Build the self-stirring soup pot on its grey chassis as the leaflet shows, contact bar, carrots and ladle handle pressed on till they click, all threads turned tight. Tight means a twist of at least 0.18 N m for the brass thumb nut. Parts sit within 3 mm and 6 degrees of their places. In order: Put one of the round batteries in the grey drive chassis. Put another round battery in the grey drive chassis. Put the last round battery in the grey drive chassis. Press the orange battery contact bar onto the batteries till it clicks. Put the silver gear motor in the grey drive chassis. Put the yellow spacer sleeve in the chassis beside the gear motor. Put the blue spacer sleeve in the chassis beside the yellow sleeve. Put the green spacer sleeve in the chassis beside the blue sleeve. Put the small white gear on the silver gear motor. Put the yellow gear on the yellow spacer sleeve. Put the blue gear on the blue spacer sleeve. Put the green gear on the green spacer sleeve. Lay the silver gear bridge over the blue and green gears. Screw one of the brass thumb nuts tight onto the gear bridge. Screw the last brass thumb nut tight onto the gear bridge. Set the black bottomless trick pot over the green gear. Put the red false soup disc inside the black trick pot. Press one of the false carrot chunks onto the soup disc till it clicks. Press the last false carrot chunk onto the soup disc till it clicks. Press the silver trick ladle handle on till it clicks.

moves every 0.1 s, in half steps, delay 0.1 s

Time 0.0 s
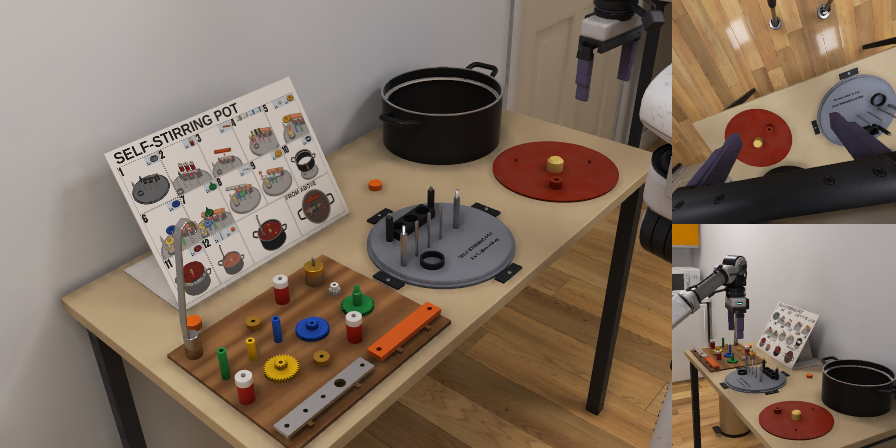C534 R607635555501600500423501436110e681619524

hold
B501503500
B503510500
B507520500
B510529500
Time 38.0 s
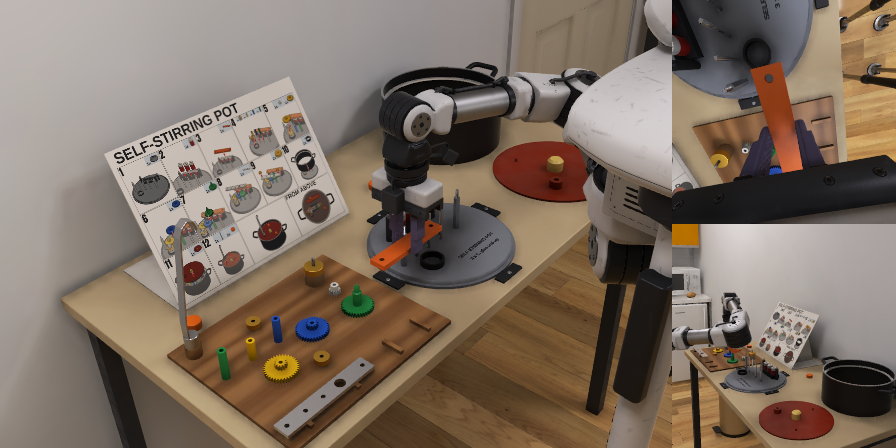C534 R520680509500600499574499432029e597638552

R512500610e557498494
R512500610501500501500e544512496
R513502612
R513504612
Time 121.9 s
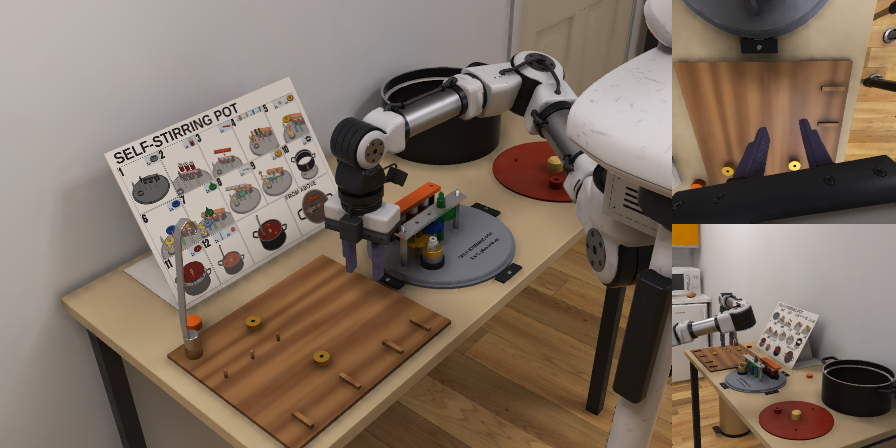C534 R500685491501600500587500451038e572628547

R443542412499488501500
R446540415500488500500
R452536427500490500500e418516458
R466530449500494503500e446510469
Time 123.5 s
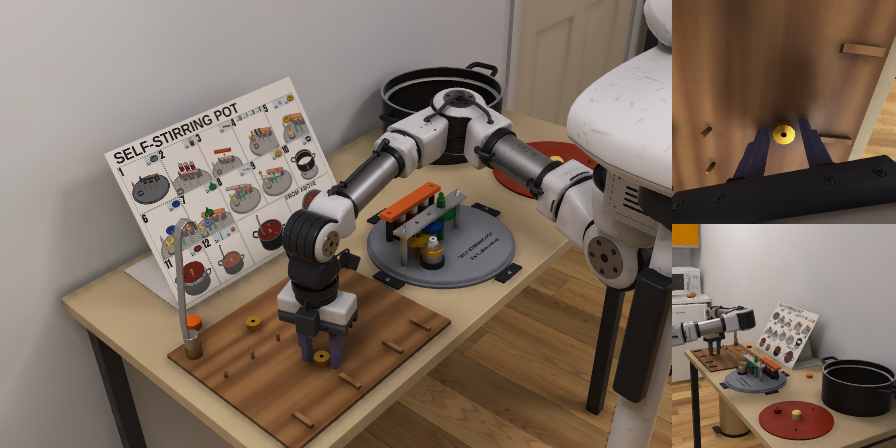C534 R484705466500600500592500461038e542637535

R500500500500500500477
hold
hold
hold
hold
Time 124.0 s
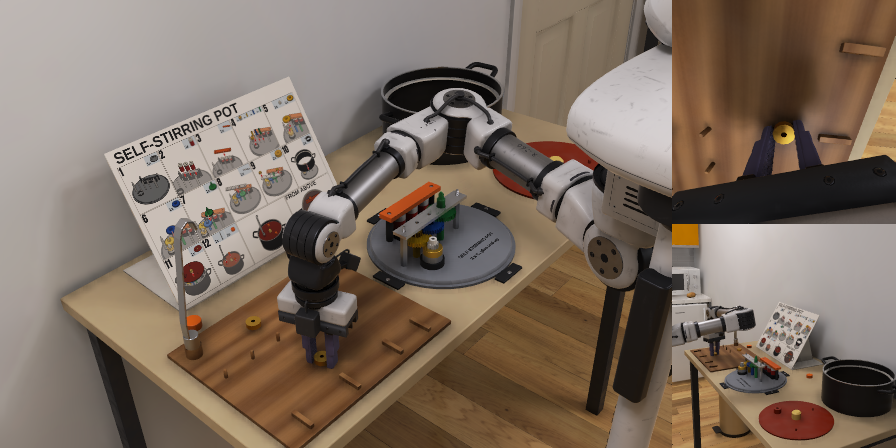C534 R484705466500600500592500461023e542637535

hold
R500500500500500500492
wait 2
R499486501
R501470504500498500500e507482501
R516456521500490500500e525476511
R531452542500482500500e548478525
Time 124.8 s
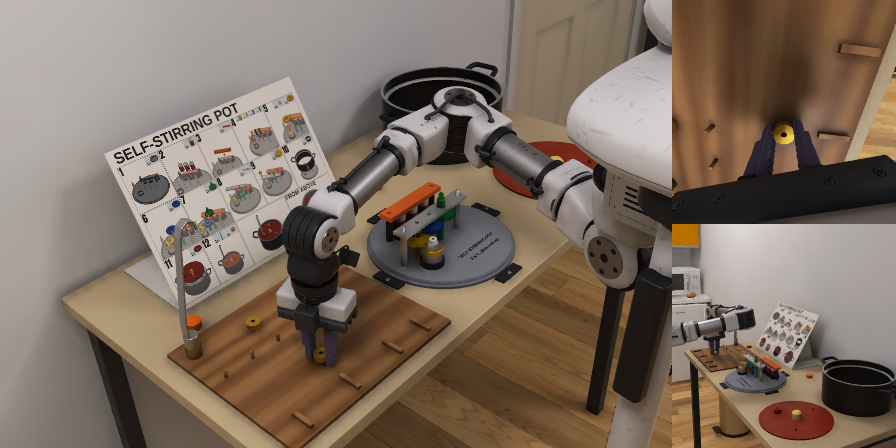C534 R484702466500600500592500462023e543636535

R547454566500472500500e574486539
R557454582500464500500e593486545
R562456590500460500500e603494544
R562456590499458499500e605502539
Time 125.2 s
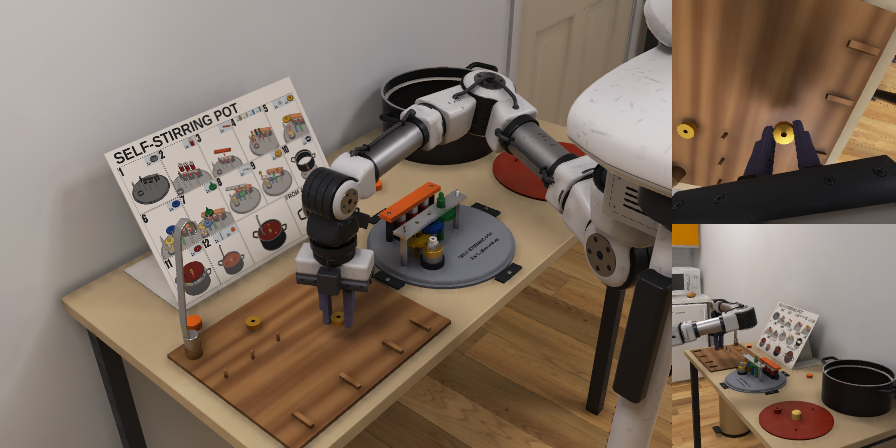C534 R493693478499600500598501479023e557632542

R562456590500458497500e603504532
R565456590501458499500e605504525
R565456590501460499500e603506518
R564458592500460500500e600514513
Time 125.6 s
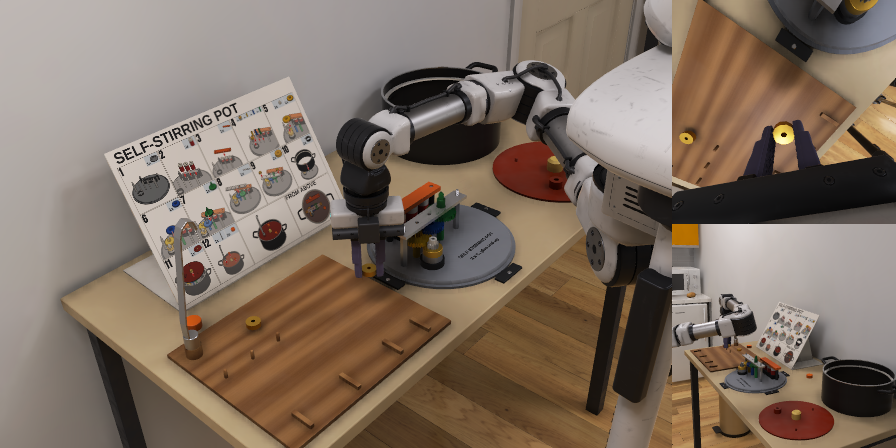C534 R505684497500600500600500509023e579633549

R564462592500460500500e599512505
R564468592500458500500e603492496
R565476593501458499500e602484488
R567482595501458499500e602476480
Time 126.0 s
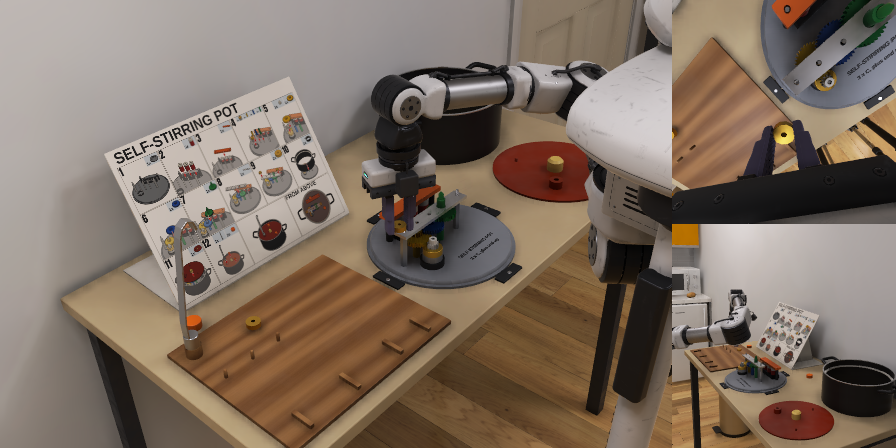C534 R518676515500600499593500537023e601634551

R568490596500460500500e596488477
R568494596501460501500e592490473
R567498597501458501500e579500474
R567502595501458499500e565516480
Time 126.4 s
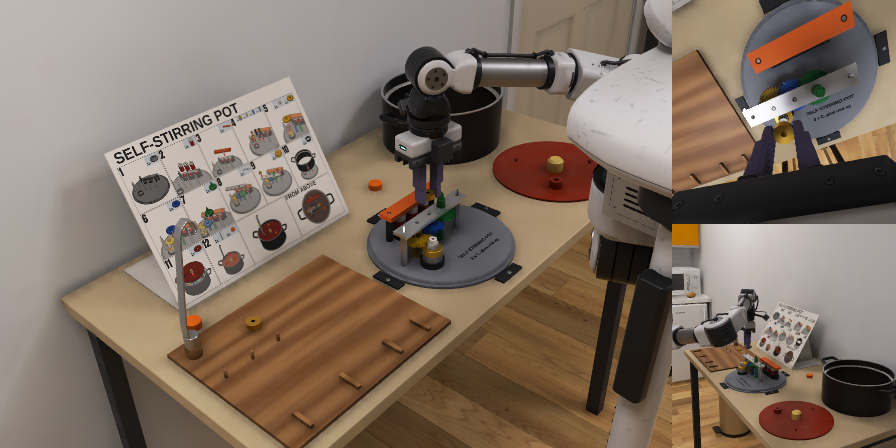C534 R532673535500600499578501562023e621632546

R561516586501462499500e552536487
R550528572501466499500e540540491
R531534545500476500500e525532494
R516532521500488500500
